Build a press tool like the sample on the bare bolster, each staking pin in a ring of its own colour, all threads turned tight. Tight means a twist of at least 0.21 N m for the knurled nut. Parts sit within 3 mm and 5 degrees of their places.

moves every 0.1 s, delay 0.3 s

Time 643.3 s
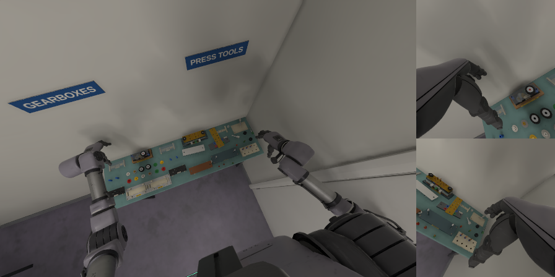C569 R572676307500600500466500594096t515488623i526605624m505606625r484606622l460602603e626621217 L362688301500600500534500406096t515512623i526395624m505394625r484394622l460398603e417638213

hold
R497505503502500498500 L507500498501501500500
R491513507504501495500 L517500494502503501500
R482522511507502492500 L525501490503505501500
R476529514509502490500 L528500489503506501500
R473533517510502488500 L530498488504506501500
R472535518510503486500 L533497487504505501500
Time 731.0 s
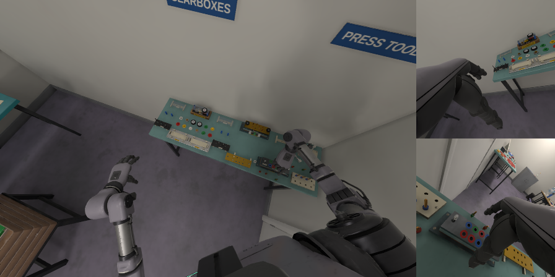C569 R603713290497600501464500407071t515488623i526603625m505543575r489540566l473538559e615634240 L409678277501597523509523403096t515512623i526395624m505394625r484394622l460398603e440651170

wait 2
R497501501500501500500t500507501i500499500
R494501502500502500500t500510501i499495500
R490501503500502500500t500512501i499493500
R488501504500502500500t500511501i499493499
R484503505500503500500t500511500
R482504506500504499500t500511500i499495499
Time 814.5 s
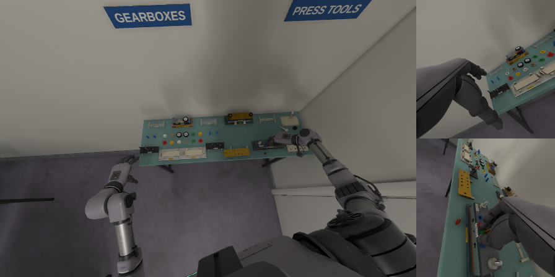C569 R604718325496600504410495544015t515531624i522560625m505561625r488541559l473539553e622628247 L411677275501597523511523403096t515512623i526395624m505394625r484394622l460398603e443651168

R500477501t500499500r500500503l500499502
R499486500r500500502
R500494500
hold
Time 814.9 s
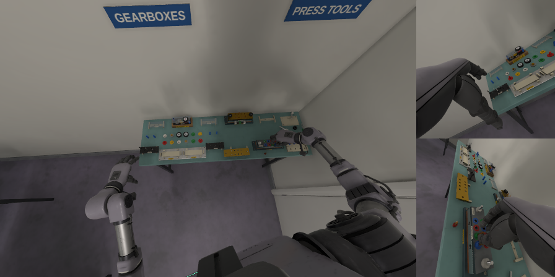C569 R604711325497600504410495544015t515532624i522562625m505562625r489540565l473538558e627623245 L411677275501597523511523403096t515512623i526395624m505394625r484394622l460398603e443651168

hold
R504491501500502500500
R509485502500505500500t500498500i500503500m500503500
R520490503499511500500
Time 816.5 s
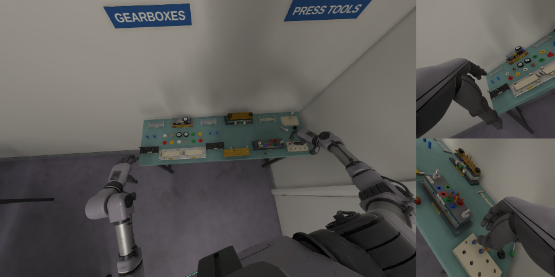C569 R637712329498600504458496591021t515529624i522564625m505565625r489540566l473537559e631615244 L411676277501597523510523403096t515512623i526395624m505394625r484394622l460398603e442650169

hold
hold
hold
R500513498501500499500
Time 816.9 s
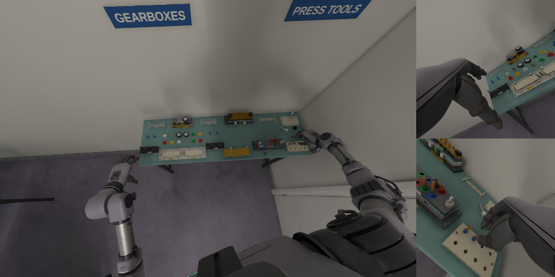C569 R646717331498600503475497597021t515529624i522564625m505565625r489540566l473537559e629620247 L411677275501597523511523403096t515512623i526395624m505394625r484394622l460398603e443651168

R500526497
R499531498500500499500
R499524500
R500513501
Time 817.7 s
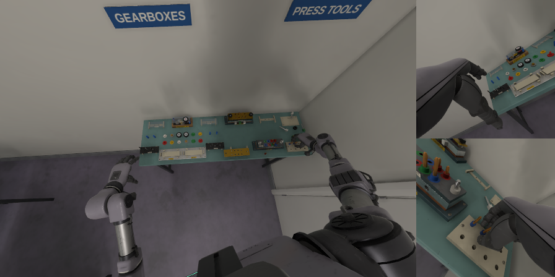C569 R646728331500600504475496597021t515529624i522564625m505565625r489540566l473537559e619627256 L411677275501597523511523403096t515512623i526395624m505394625r484394622l460398603e444651168

hold
Rt499505500i500496500m500495500
Rt500505500i500496500m500495500
Rt500505500i500496500m500495500
Rt500506500i500496500m500495500
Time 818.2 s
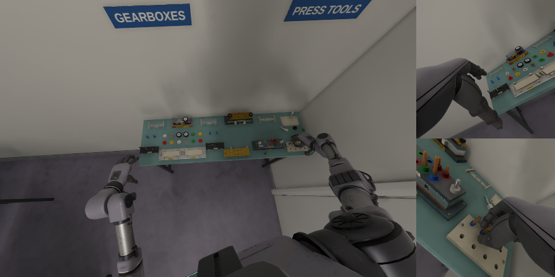C569 R646727329500600503476497597014t515532624i522562625m505561625r489540566l473537559e618626256 L411676277501597523510523403096t515512623i526395624m505394625r484394622l460398603e442650169

Rt500506499i500496500m500495500
Rt500502499m500500499
Rt500507497i500499499m500498498r500500499
Rt501512496i500497498m500496497r500500497l500501498
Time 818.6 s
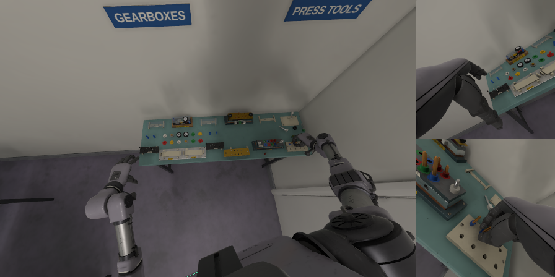C569 R646728330500600503475497597007t515535625i521557625m505555625r489540566l473537559e619627257 L411677275501597523511523403096t515512623i526395624m505394625r484394622l460398603e443651168

Rt501515496i500496498m500495498l500500497
Rt502513496i500495498m500494498r500500497
Ri500494498r500500497l500500498
Rr500500497l500500498
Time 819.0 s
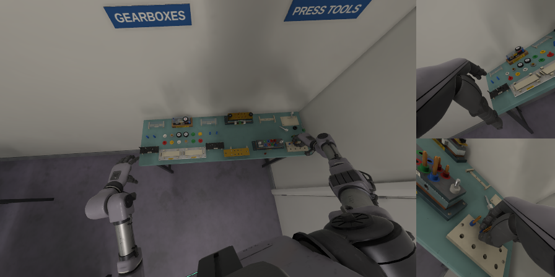C569 R646728330500600503475497597005t515536624i521557625m505555625r489540565l473538559e619627257 L411677275501597523511523403096t515512623i526395624m505394625r484394622l460398603e443651168

Rr500500497l500500498
hold
R499499499r500501497l500501498
R500488499
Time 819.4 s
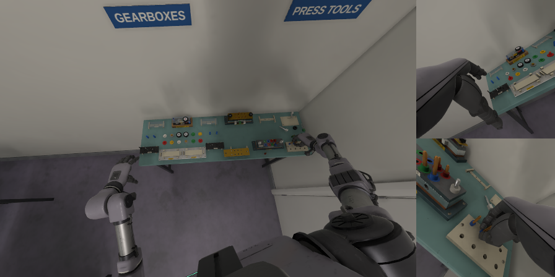C569 R646728330500600503475497597004t515537624i521557625m505554625r489540561l473538555e619627257 L411677275501597523511523403096t515512623i526395624m505394625r484394622l460398603e443651168

R499474500
R492460500t501511497m500494497r500501499l500501498
R480457500
R462465501
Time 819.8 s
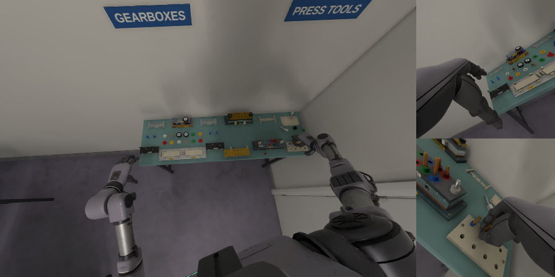C569 R646726330500600503475497597003t515537624i521557625m505554625r488541557l473538553e621626254 L411677275501597523511523403096t515512623i526395624m505394625r484394622l460398603e443651168

R450478502r500501499l500501499
R442487502
R443490502
R443491502
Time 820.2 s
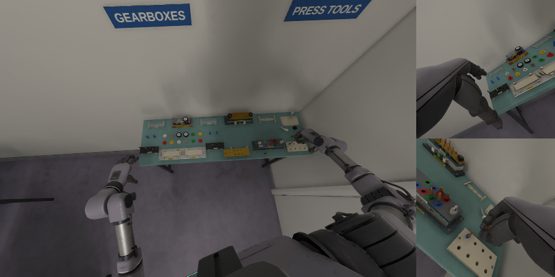C569 R639710329500600503476497597003t515537625i521557625m505554625r488542557l472539551e632615240 L411676277502597523510523403096t515512623i526395624m505394625r484394622l460398603e441650169

R445494502
R450504502
R458514501
R473522501
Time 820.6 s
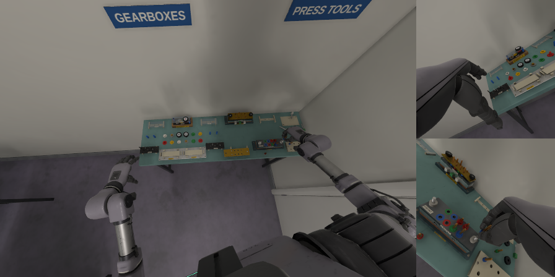C569 R616705330500600503476497597003t515537625i521557625m505554625r488543556l472540550e629621233 L411676277501597523510523403096t515512623i526395624m505394625r484394622l460398603e442650169

R488524500
R498517500
hold
hold
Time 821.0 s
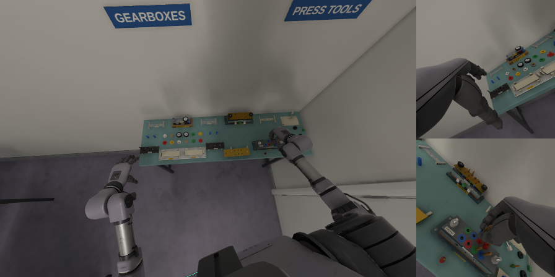C569 R598710331500600503475497597003t515537625i521557625m505554625r488543556l472540550e618635231 L411677275501597523511523403096t515512623i526395624m505394625r484394622l460398603e444651168

hold
hold
R502502499505500503500
R503504499509500506500
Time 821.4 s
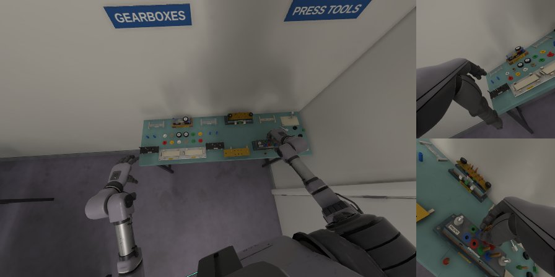C569 R598714331500600503475497597003t515537625i521557625m505554625r488543556l472540550e614637231 L411677275501597523511523403096t515512623i526395624m505394625r484394622l460398603e444651168

R503507498508500505500
R502507499t500511496
R500505500
hold
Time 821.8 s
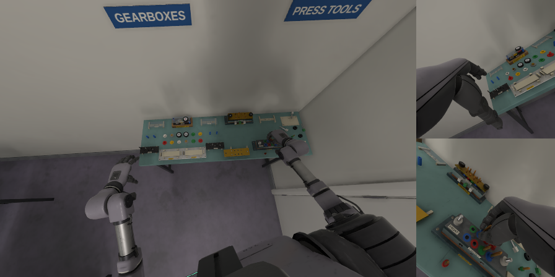C569 R598715331495599511475488596003t515537625i521557625m505554625r488543556l472540550e615637230 L411677275501597523511523403096t515512623i526395624m505394625r484394622l460398603e443651168

hold
hold
Rt500505498i500497499m500497498
Rt500500501i500500501m500499500
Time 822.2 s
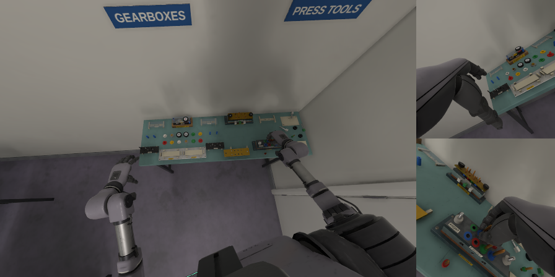C569 R599717331494599513475486596003t515537624i521557625m505554625r488543556l472540550e614638229 L411677275501597523511523403096t515512623i526395624m505394625r484394622l460398603e443651168

Rt500499500i500501500m500501500
hold
Rt500500499i500501499m500501499
Rt500499500i500502500m500501500
Rt500496500i501505500m500505500
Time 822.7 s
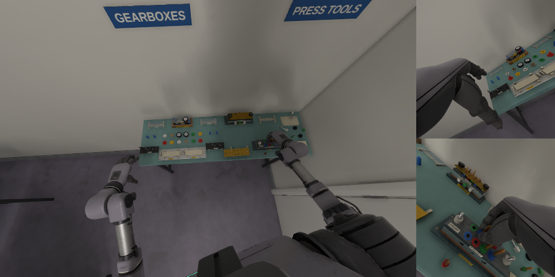C569 R599717331494599513475486596006t515535625i521558626m505555626r488543556l472540550e614638229 L411677275501597523511523403096t515512623i526395624m505394625r484394622l460398603e444651168

Rm500507500r500498505l500499504
Ri500502500m500505500r500497506l501498506
Rm500502500r500498507l501498506
R500494500r500499505l500499504
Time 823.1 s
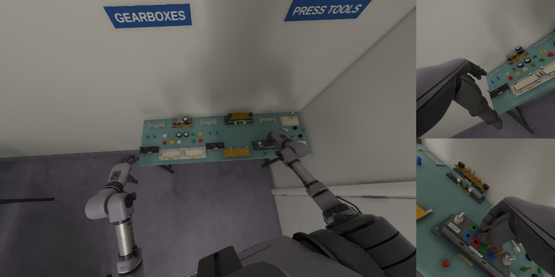C569 R599717331494599513475486596010t515534625i522560625m505558625r488543556l472540550e614638229 L411677275501597523511523403096t515512623i526395624m505394625r484394622l460398603e444651168

R500483500r500500504l500500503
R501474500l500500502
R501470501
R500476500
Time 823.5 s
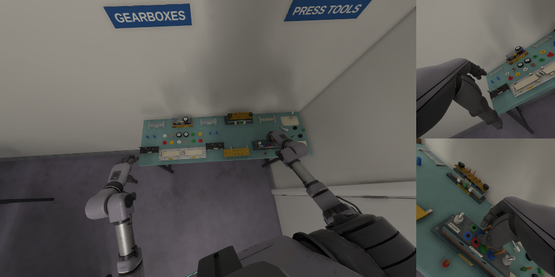C569 R598716331494599513475486596016t515531625i522562625m505562625r489540564l473538557e615637229 L411677275501597523511523403096t515512623i526395624m505394625r484394622l460398603e444651168

R499488500
hold
hold
hold
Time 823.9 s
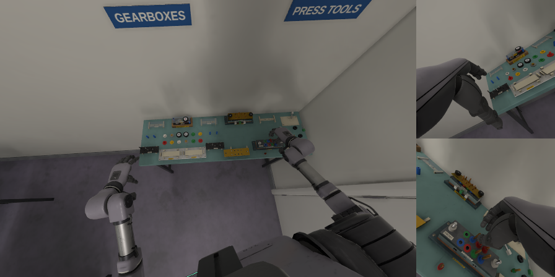C569 R599705331494599513476486596016t515531625i522562625m505562625r489540566l473538559e621630227 L411676277501597523510523403096t515512623i526395624m505394625r484394622l460398603e442650169

R500501497499493499500t500498500i500502500m500502500
R499502494499485499500
R499502492499481499500
R499501492499481499500
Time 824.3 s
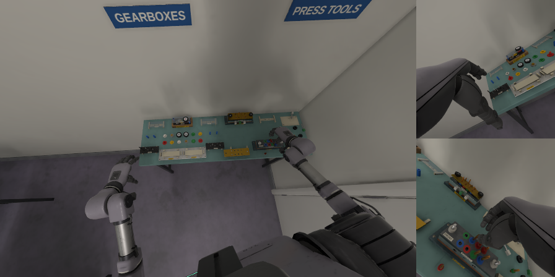C569 R598705331494599513475486596016t515531625i522562625m505562625r489540566l473538559e622631228 L411677275501597523511523403096t515512623i526395624m505394625r484394622l460398603e443651168

R498501492498481499500
R498501493498481499500
R498502493499481500500
R498502492499481500500
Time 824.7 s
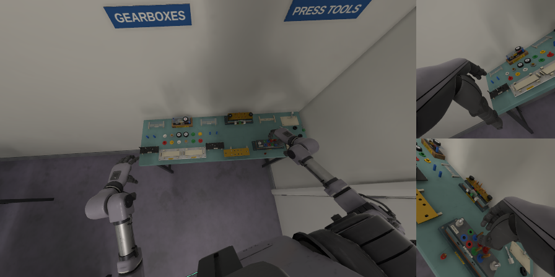C569 R598706328493599510454488588020t515529625i522564625m505564625r489540566l473538559e627625231 L411677275501597523511523403096t515512623i526395624m505394625r484394622l460398603e443651168

R498502492499480499500
R498502492499480499500
R498502492499481499500
R498502492499481499500
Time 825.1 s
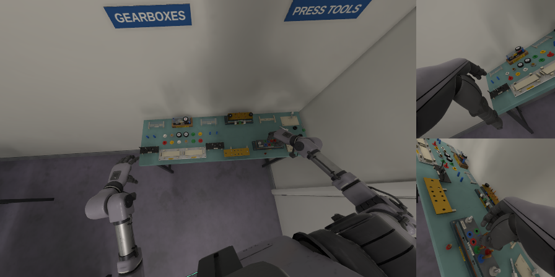C569 R597707325492599507432490573020t515529625i522564625m505564625r489540566l473538559e631621236 L411677275501597523511523403096t515512623i526395624m505394625r484394622l460398603e443651168

R497503492499481499500
R497504492499480499500
R498505492499481498500
R498506492500481498500
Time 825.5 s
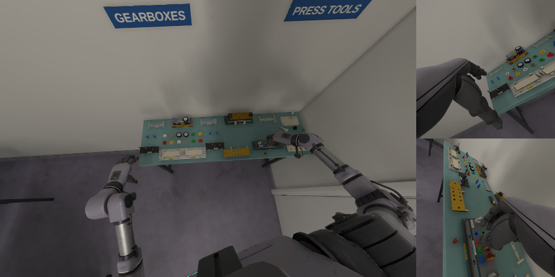C569 R597708321492600504415492552020t515529625i522564625m505564625r489540566l473538559e631620241 L411677275501597523511523403096t515512623i526395624m505394625r484394622l460398603e443651168

R498508492500481498500
R498510492500481499500
R498513492500482498500
R498518492500482498500
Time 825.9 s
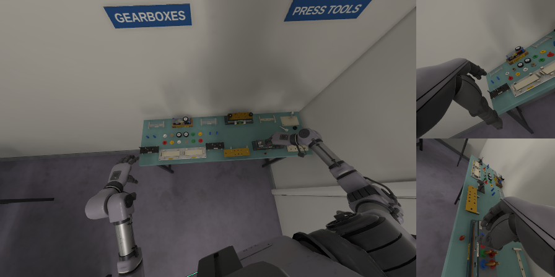C569 R596710318494600501404494527020t515529625i522564625m505564625r489540566l473538559e627623244 L411677275501597523511523403096t515512623i526395624m505394625r484394622l460398603e444651168

R498522494500486499500
R499523497499492499500
R500516498499496499500
hold
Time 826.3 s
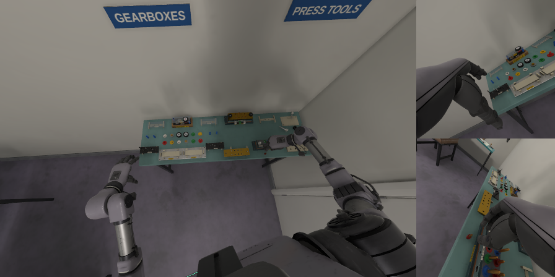C569 R595715315496600500400496500020t515529625i522564625m505564625r489540566l473538559e620630247 L411677275501597523511523403096t515512623i526395624m505394625r484394622l460398603e444651168

hold
hold
hold
hold
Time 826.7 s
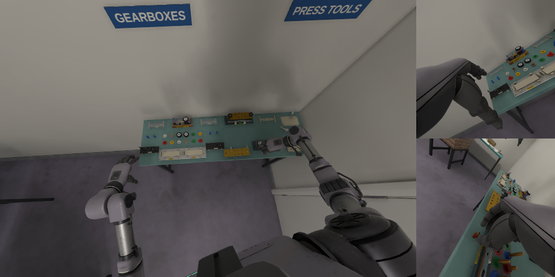C569 R594722313496600499400496492020t515529625i522564625m505564625r489540566l473538559e614634250 L411677275501597523511523403096t515512623i526395624m505394625r484394622l460398603e444651168

R500509498
R501518496501501500500
R500521496
R500516498
R500509501
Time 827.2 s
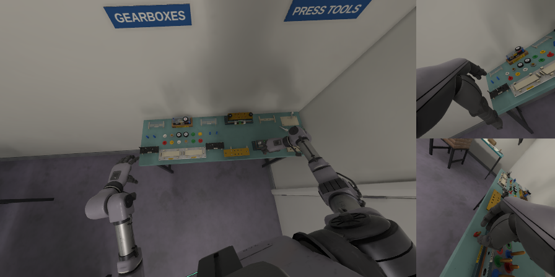C569 R595724313497600499400497492020t515529625i522564625m505564625r489540566l473538559e613634250 L411677275501597523511523403096t515512623i526395624m505394625r484394622l460398603e443651168

hold
R500500500
Rt500503500i500499500m500498500
Rt500506500i500496500m500495500
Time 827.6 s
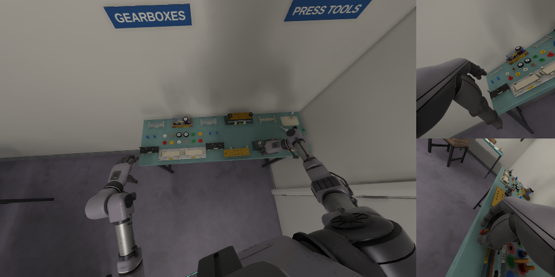C569 R595730312496600500400496493020t515529625i522564625m505564625r489540566l473538559e609637252 L411677275501597523511523403096t515512623i526395624m505394625r484394622l460398603e444651168

Rt500506500
Rt500506500i500496500m500495500
Rt500505500i500496500m500495500
Rt500505500i500496500m500495500
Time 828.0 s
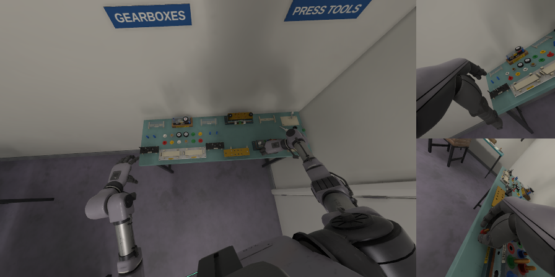C569 R595729312497600500400497494013t515533625i522562625m505561625r489540566l473538559e608636252 L411676277501597523510523403096t515512623i526395624m505394625r484394622l460398603e442650169

Rt500500499i500496500m500500499
Rt500504499i500499500m500498499
Rt501509497i500498499m500496498r500500499
Rt501513496i500496498m500493498r500500497l500500497
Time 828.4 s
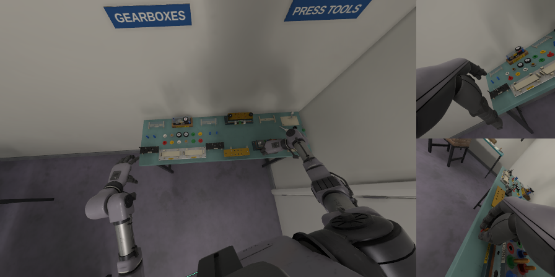C569 R595730312497600500400497493006t515537625i521558625m505557626r489540566l473538559e609637252 L411677275501597523511523403096t515512623i526395624m505394625r484394622l460398603e443651168

Rt501510497m500494498
Rr500500497
Rr500500497l500500498
Rl500500498
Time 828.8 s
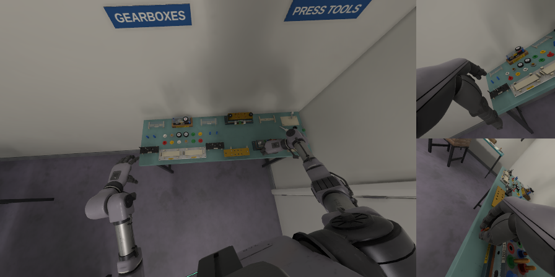C569 R595730312497600500400497493004t515538624i521558625m505557626r489540564l473538557e609637252 L411677275501597523511523403096t515512623i526395624m505394625r484394622l460398603e443651168

Rt501510497r500500497l500500498
R500498500l500501498
R500486501r500501497l500501498
R501474502500502500500l500501498
